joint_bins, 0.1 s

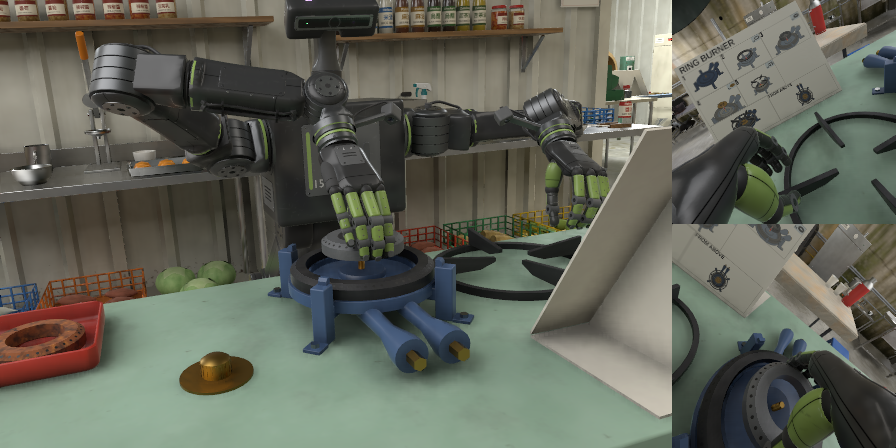R joints 122 36 -108 119 -105 74 -94, 460 -92 98, 1 0 -100, 100 1 1, 96, tips 15 -13 123, 22 111 121, 4 112 122, -12 109 121, -28 103 103. L joints 83 84 -72 132 -112 61 -123, 429 274 74, 14 -22 -97, -99 0 -15, 32, tips 15 -23 124, 21 -71 125, 4 -70 125, -12 -71 121, -27 -73 110. Torso joints 260. Base. Camera 1195 -368 325, -92 29 -25, 31 95 -5

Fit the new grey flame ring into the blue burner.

129 128 127 129 127 127 129 251 128 128 128 128 128 128 128 128 128 128 128 128 128 128 128 128 128 128 128 128 128 128 85 128 128 128 128 128 128 128 128 128 128 128 128 128 128 128 127 128 128 128
